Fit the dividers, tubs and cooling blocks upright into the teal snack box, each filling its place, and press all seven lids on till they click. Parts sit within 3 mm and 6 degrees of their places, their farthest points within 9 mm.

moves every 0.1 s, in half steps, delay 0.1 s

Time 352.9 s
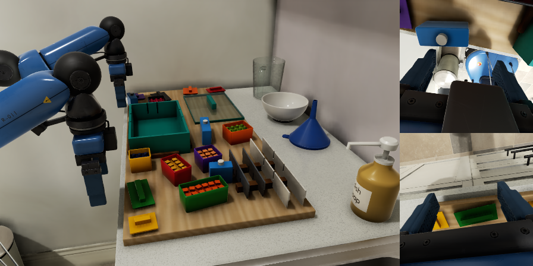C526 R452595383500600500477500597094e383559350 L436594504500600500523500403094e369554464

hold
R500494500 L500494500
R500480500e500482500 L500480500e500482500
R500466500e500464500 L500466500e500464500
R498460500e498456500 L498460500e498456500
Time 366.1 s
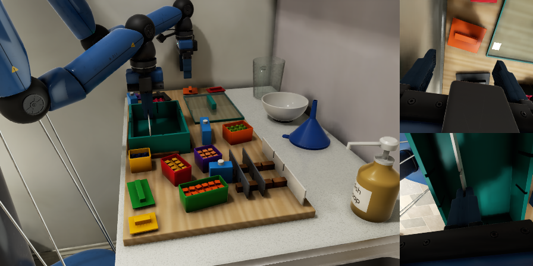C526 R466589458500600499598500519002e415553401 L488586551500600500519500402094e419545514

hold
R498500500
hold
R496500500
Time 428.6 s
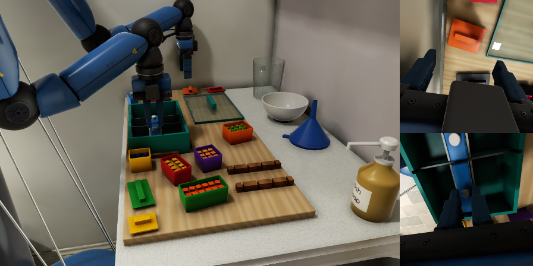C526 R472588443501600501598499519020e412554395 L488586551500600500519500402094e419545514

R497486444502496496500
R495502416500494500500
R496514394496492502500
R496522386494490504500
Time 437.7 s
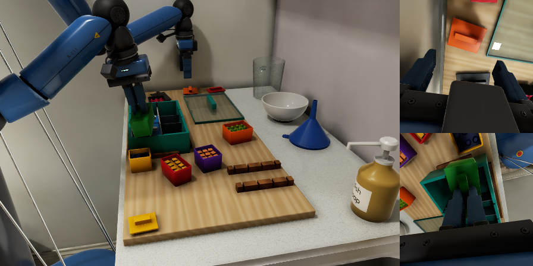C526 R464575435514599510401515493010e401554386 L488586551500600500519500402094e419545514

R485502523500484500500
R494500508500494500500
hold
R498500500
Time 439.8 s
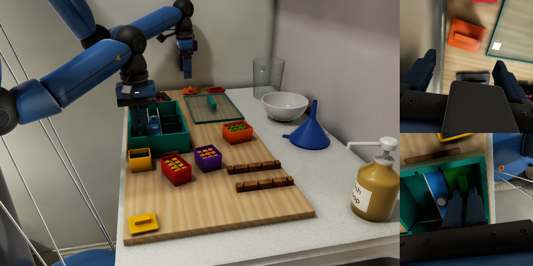C526 R463592441500600500402500481010e405554389 L488586551500600500519500402094e419545514

R498502498498500500510
R498502498498500500507
hold
R500502500
R500502500500500500500
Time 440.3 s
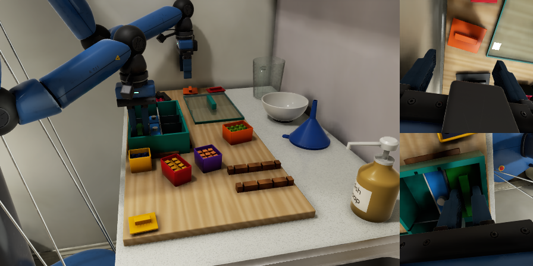C526 R462592441500600500402500481018e405554389 L488586551500600500519500402094e419545514

hold
hold
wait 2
R500494500
R500482498
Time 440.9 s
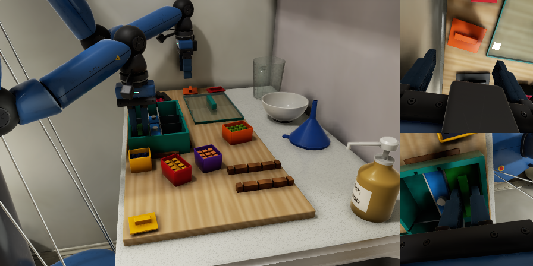C526 R462592441500600500402500481018e405554389 L488586551500600500519500402094e419545514

R500468496504502496500
R501460488508508494512
R506468460506524494500
R512484429504540496500
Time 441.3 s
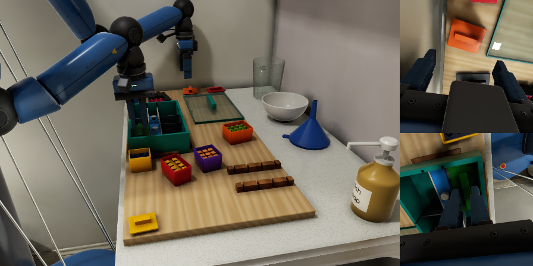C526 R463586440503600503401503484017e404554388 L488586551500600500519500402094e419545514

R516494401502554500500
R519500385500566502500
R521506379498570502500
R523512376496572504500
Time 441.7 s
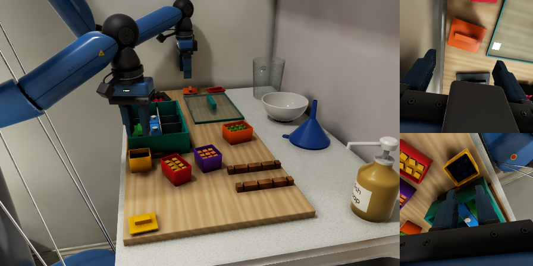C526 R466584420505600503403504523029e396554385 L488586551500600500519500402094e419545514

R523520376496572508500
R521526377496572508500
R521530377498570504500
R521528379498568502500
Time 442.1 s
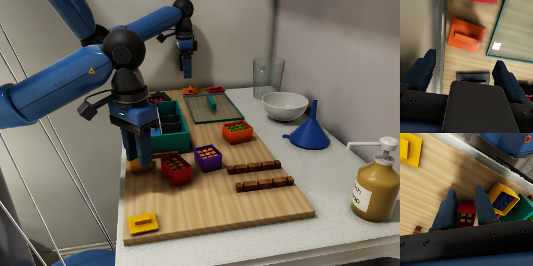C526 R471588393501600501429500570029e394554388 L488586551500600500519500402094e419545514

R520522393498560500500
R515516415498548500500
R509510447498530500500
R505504474498514500500
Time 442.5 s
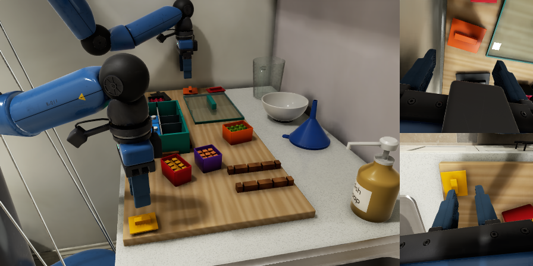C526 R475593370500600501466499594029e400554390 L488586550500600500519500402094e419545514

R503502490
R502500498498502500500
hold
hold
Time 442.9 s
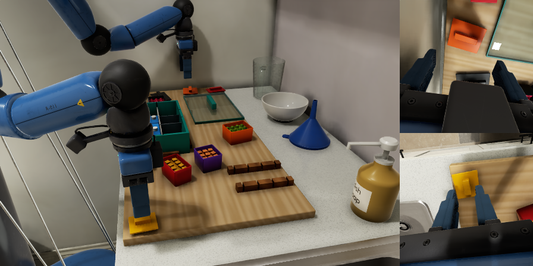C526 R475594366500600500473500596029e402554390 L488586551500600500519500402094e419545514

R500504500
R500512500
R498524500
R498532502
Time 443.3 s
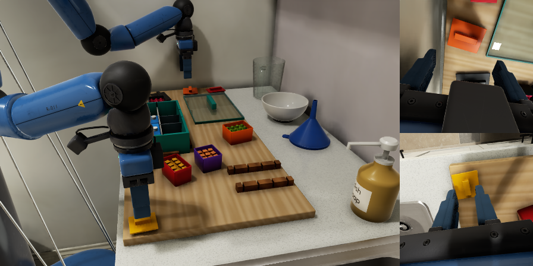C526 R475595366500600500473500596029e401554390 L488586551500600500519500402094e419545514

R500530502
R500526500
R500516500
R498508500
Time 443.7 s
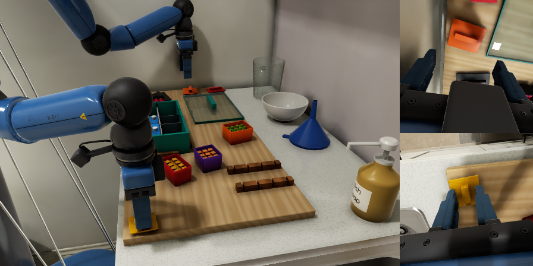C526 R475602367500600500473500596029e400554390 L488586551500600500519500402094e419545514

hold
hold
R500502500500500500471
hold
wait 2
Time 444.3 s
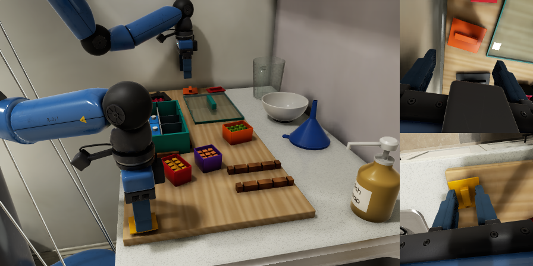C526 R475603367500600500473500596029e400554390 L488586551500600500519500402094e419545514

hold
hold
R500502498
hold
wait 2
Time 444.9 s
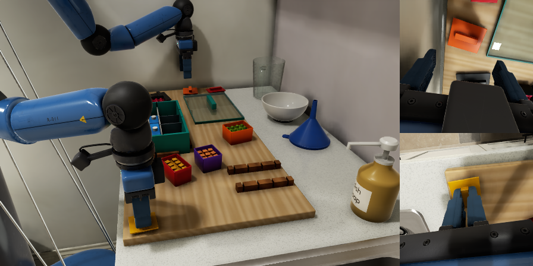C526 R475603367500600500473500596010e400554390 L488586551500600500519500402094e419545514

R500494498
R500484498
R500460500
R498440504
R495434518500500496500
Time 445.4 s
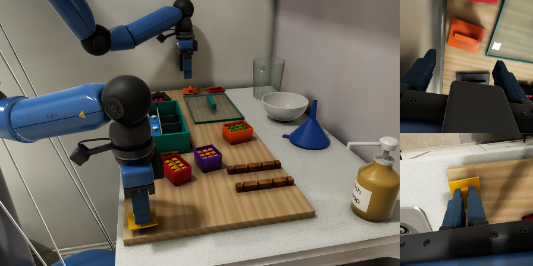C526 R475598366500600500473500596010e400554390 L488586550500600500519500402094e419545514

R492440539500500494500
R486458569500502494500
R481478595
R480492609502502498500
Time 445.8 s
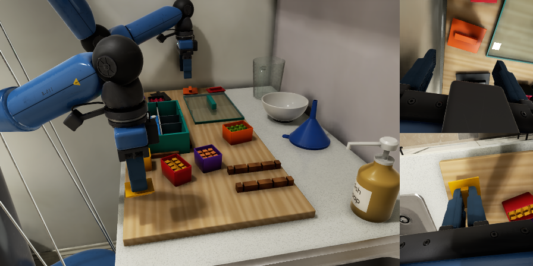C526 R473586375504600499474502596010e397554390 L488586551500600500519500402094e419545514

R478498613504504500500
R478502611
R480502607504504502500
R483500591
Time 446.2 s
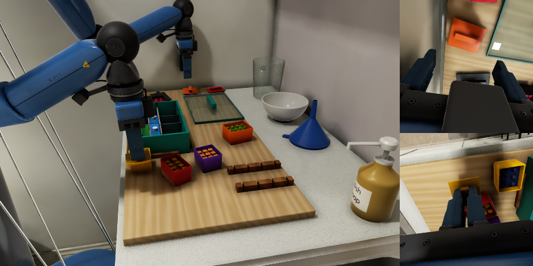C526 R469585399504600499476502597010e392554387 L488586551500600500519500402094e419545514

R486500571504502500500
R493502544504502500500
R497502522
R498500508
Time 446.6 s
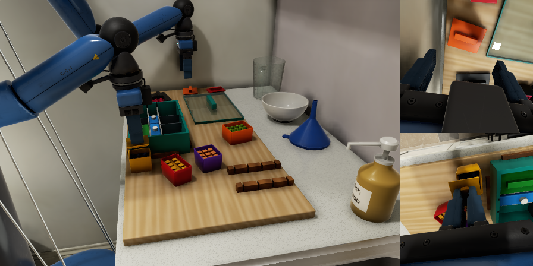C526 R466585415504600501478500597010e395554384 L488586551500600500519500402094e419545514

hold
hold
R500504500
R502508500500500502500
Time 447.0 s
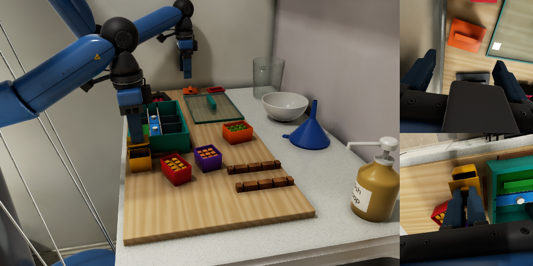C526 R466585416504600502478499598010e395554384 L488586551500600500519500402094e419545514

R502516502498500506500
R500522502496500508500
R500524500
R500522500
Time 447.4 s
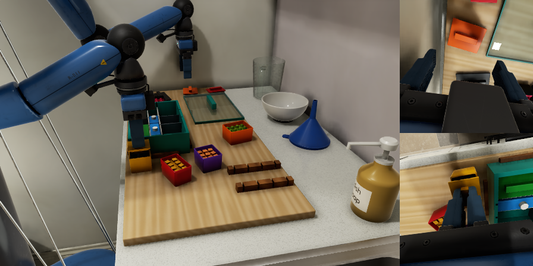C526 R466589416500600500478500598010e396554385 L488586551500600500519500402094e419545514

R500518500
R500512500
R500510500
R500512500
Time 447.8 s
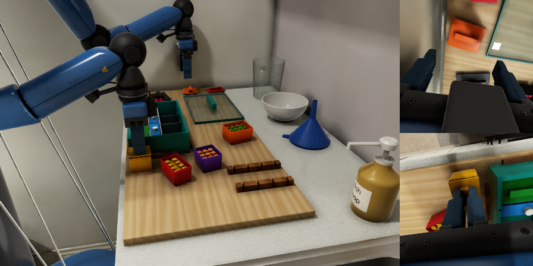C526 R466593416500600500478500598010e396554385 L488586551500600500519500402094e419545514

R500514500
R500520500
R500526498
R500532498
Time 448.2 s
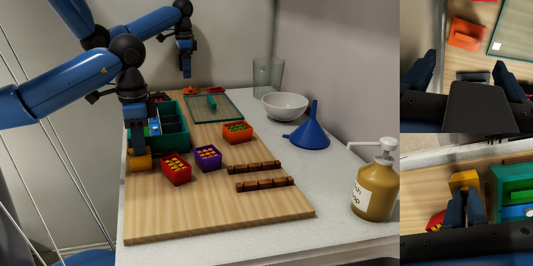C526 R466593417501600500478500598010e396554385 L487585551500600500519500402094e419545514

R500536498
R500536498
R500538498
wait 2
R500530498
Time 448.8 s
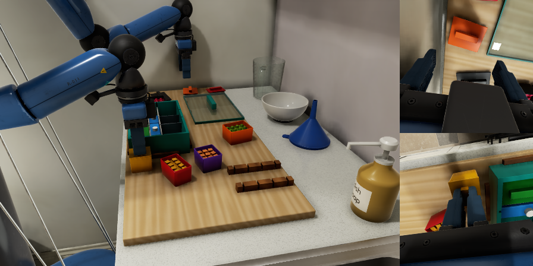C526 R466593417501600500478500598010e396554385 L487585551500600500519500402094e419545513

R500518498
R500490498
R498458498500498498500
R494428500505496488500
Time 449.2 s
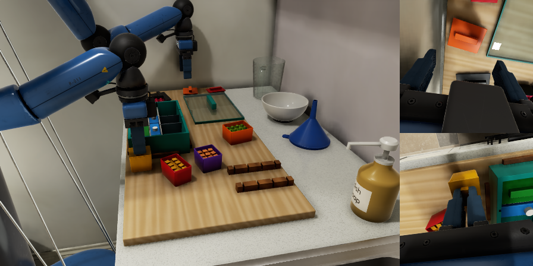C526 R466591416500600500478500597010e396554385 L488586551500600500519500402094e419545514

R486418507509490479500
R483430523509474477500
R484448541505456482500
R487470555499442488500
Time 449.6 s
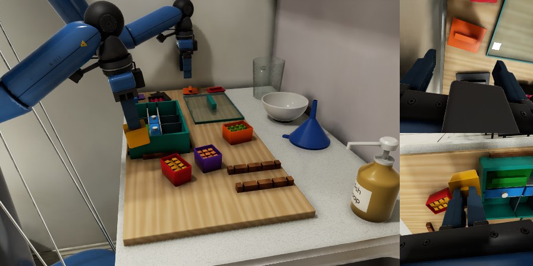C526 R464576420514599507463499593010e393553383 L487585551500600500519500402094e419545514

R492488565498432492500
R492498569496428494500
R490500571494428494500
R488502571494428494500
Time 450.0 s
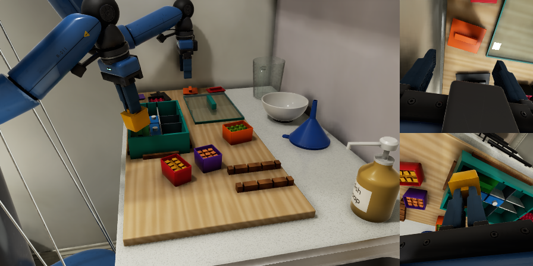C526 R461573434515598512422505562010e397554383 L488586551500600500519500402094e419545514

R488504571494430494500
R488506569492430494500
R490508567492432496500
R493508558494442496500
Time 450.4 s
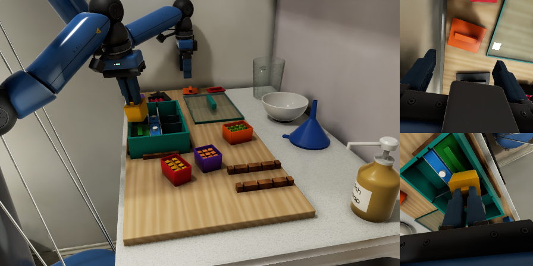C526 R459574450513598513401511513010e404554388 L488585551500600500519500402094e419545514

R495506544496454498500
R495502526498472498500
R497500512498486498500
hold
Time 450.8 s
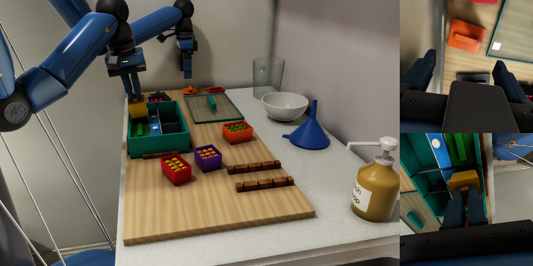C526 R458575458510599513402513483010e408554394 L488586551500600500519500402094e419545514

hold
hold
hold
R502504502500500502500
R502508502498500502500
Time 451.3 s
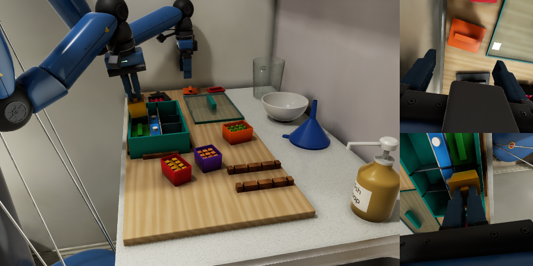C526 R458576458510599513403513482010e409554394 L488586551500600500519500402094e419545514

R502516502496500504500
R500526504492500506500
R500530504490500507500
R502530504490500507500
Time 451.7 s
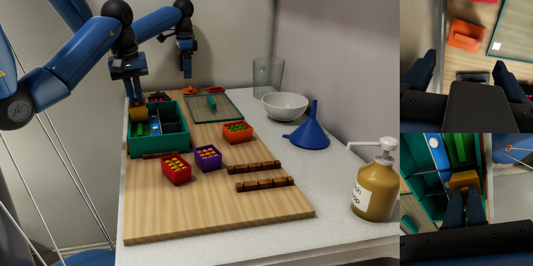C526 R458579459507599509402508481010e410554396 L488586551500600500519500402094e419545514

R502532504490500507500
R502532504490500507500
R502530502492500506500
R500528500
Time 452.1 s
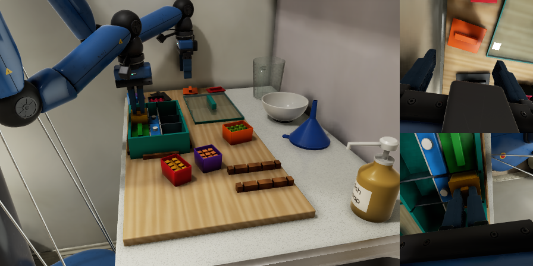C526 R459587460502600502402502481010e412554398 L488586551500600500519500402094e419545514

R500522500
R500516500
R500508500
R498504500
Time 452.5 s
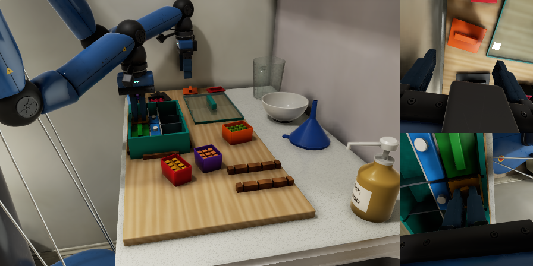C526 R459592460500600500402500481010e412554398 L488586551500600500519500402094e419545514

hold
hold
R500502500498500500510
R500502500500500500507
hold
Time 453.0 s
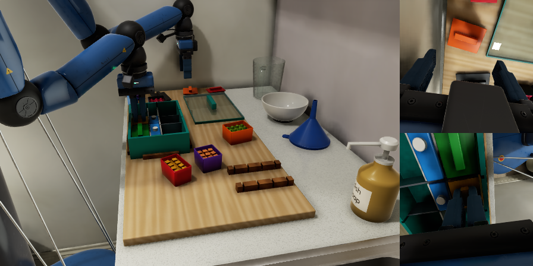C526 R459592460500600500402500481010e412554399 L488586551500600500519500402094e419545514

R500502498
hold
hold
hold
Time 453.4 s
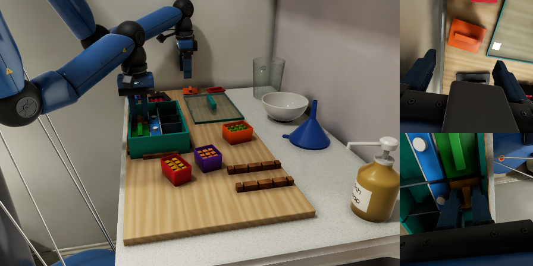C526 R459592460500600500402500481020e412554398 L488586551500600500519500402094e419545514

hold
hold
hold
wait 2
R500492500 L494500494500494500460
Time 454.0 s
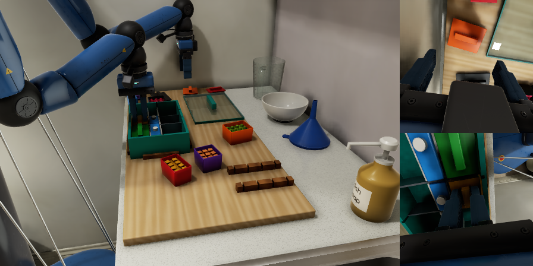C526 R459592460500600500402500481017e412554398 L488586551500600500519500402094e419545514

R500482498 L485498487500484500460
R500468494504500498500 L466496474500462500460
R501462484506500496500 L448496461500442500460
R503472454506500494500 L435496450500430498460
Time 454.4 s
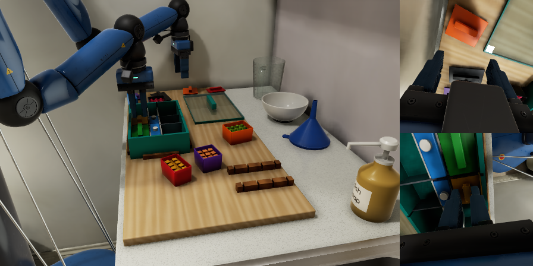C526 R459587459501600502402501481017e412554398 L482585547500600500539500408064e416547511

R508486421 L429496444502424494465
R510494393 L429498444502420494500
R511498377498502498500 L429500444500420494500
R513500371 L431500444498420496500
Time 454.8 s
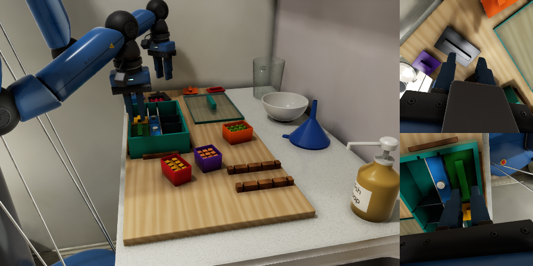C526 R461584440503600504402504481017e405554389 L467585535504600502583498445027e399553502

R515502371496500498500 L431500446496420496500
R515502373494500500500 L431502448496422498500
R515500371494500500500 L431502448494424500500
R515500371 L439500455494432500500
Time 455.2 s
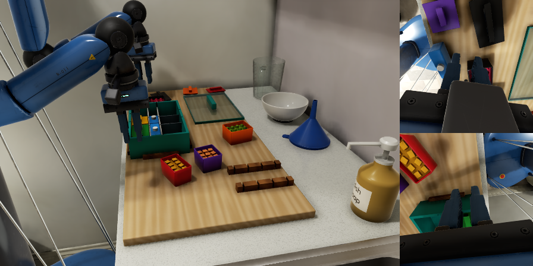C526 R464585412504600502402504481017e393553383 L452585522505600502600495502022e382554493

R515500371496500500500 L452500463496444502500
R515500371494500498500 L471500476498464502500
R517502369494500498500 L487500489498482502500
R517502369494500498500 L496500498
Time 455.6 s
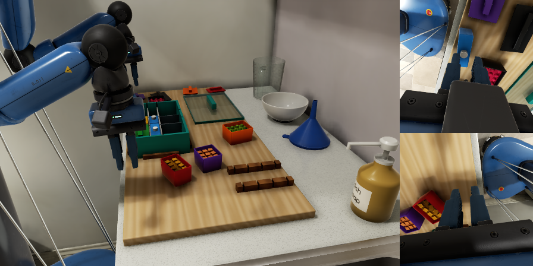C526 R467584384504600501402504481017e389553389 L442585515504600502593496537022e370553489

R517500375 L500502500
R514500389494500500500 L500500500500500500500
R511500407
R507500440
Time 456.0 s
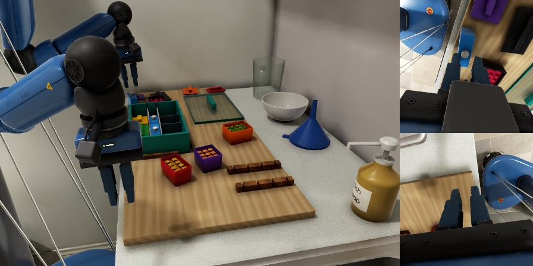C526 R470585358505600498402504481017e398554392 L442585515503600501592496538022e369553489

R504498470
hold
hold
R500500500
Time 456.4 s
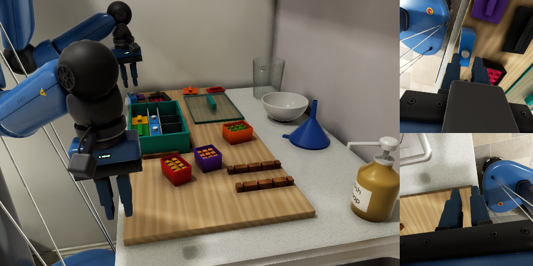C526 R470584352505600498402504481017e402554390 L442585515503600501592496538022e369553489

hold
L500500498
L500506498
L500512498498500502500
L500522500498498504500
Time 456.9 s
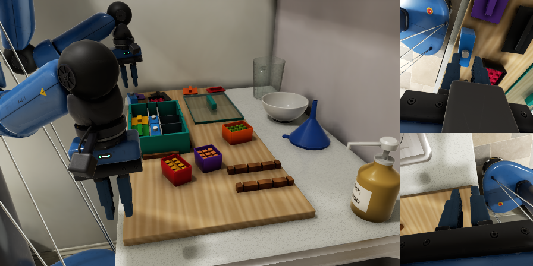C526 R470585352505600497402504481017e402554390 L442585515503600501592497538022e369553489

L500530500498498504500
L500530500
L500524500
L500514500
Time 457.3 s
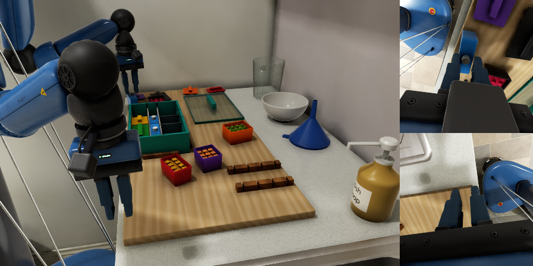C526 R470585352505600497402504481017e402554390 L442591515501600500592500539022e369553489

L498506500
L500502500
hold
L500502500500500502478
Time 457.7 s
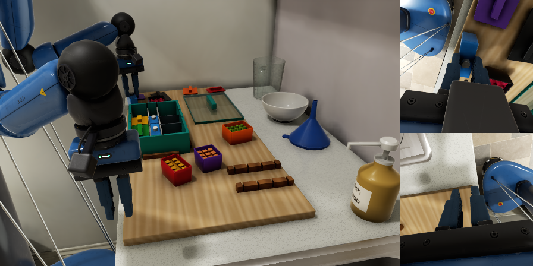C526 R470585352505600497402504481017e402554390 L442593515501600500592499539022e368553489

hold
hold
hold
hold
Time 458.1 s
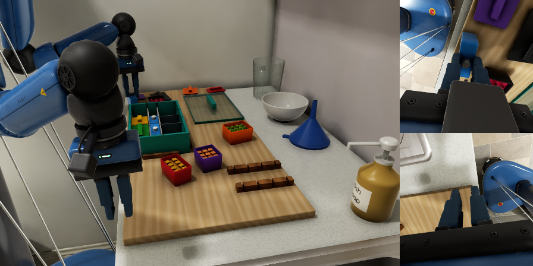C526 R470585352505600497402504481017e402554390 L442593515500600500592500539018e369553489

hold
hold
hold
L500494500
L500480500500500498500
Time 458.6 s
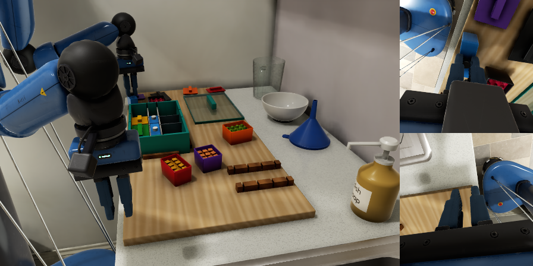C526 R470585352505600497402504481017e402554390 L442593515500600500592500539013e369553489

L498454498502500492500
L498432494505502486500
L507424474505504482500
L519430451505506480500
